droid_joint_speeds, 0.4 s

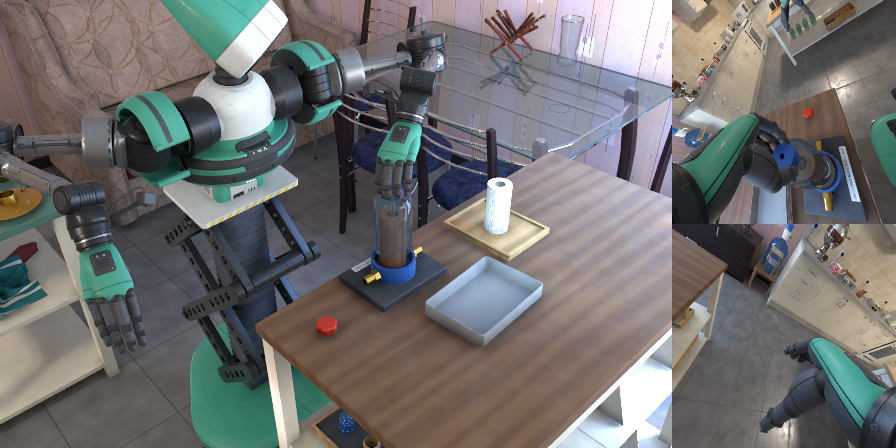R joints 79 120 -65 131 -96 58 -147, 370 -449 211, 0 1 -100, 97 -25 0, 96, tips 15 -12 123, 21 106 124, 4 106 125, -13 107 122, -28 104 102. L joints 108 68 -85 123 110 -64 -14, 416 128 239, 0 -1 -100, -36 93 -1, 34, tips 16 -23 124, 21 -70 125, 3 -73 126, -13 -65 121, -28 -67 109. Torso joints 228. Base. Camera 1259 -701 968, -64 52 -57, 65 76 -5

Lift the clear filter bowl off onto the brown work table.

[0.00, 0.00, 0.00, 0.00, 0.00, 0.00, 0.00, 0.00, 0.000, 0.000, 0.000, 0.000, 0.000, 0.000, 0.000, 0.000, 0.000, 0.000, 0.000, 0.000, 0.000, 0.000, 0.000, 0.36, -0.20, 0.20, -0.31, 0.33, -0.41, 0.09, 0.81, 0.000, -0.013, -0.005, 0.000, 0.005, -0.002, 0.000, 0.000, 0.000, 0.000, 0.000, 0.000, 0.000, 0.000, 0.000, 0.001, 0.000, 0.000, 0.000]
